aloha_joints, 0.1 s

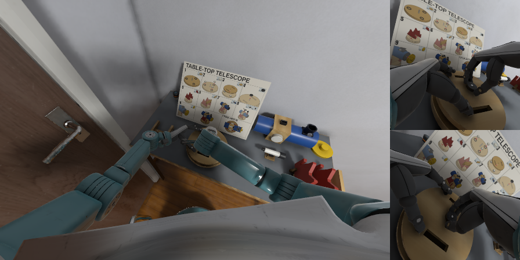R joints 22 13 -49 101 -15 -93 75, 442 -112 62, 0 0 -100, 88 -47 0, 26, tips 16 26 125, 25 67 126, 6 66 126. L joints 34 2 -34 43 103 -50 -35, 466 -65 57, -38 -81 -45, -88 46 -8, 96, tips 17 9 122, 24 -106 124, 6 -106 125. Torso joints 332. Base. Camera 129 -9 654, 55 -7 -83, -13 -99 0
[0.599, 0.032, -0.597, 0.754, 1.802, -0.869, -0.615, 1.00, 0.017, 0.009, 0.122, 0.024, -0.106, 0.124, 0.006, -0.106, 0.125, 0.393, 0.223, -0.858, 1.755, -0.270, -1.618, 1.305, 0.27, 0.016, 0.026, 0.125, 0.025, 0.067, 0.126, 0.006, 0.066, 0.126, 0.332, 0.000, 0.000, 0.000]

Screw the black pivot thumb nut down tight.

[0.602, 0.030, -0.600, 0.741, 1.797, -0.866, -0.614, 1.00, 0.013, 0.007, 0.122, 0.024, -0.106, 0.124, 0.003, -0.107, 0.125, 0.394, 0.232, -0.862, 1.762, -0.259, -1.606, 1.288, 0.30, 0.016, 0.024, 0.124, 0.025, 0.069, 0.126, 0.006, 0.067, 0.126, 0.332, 0.000, 0.000, 0.000]
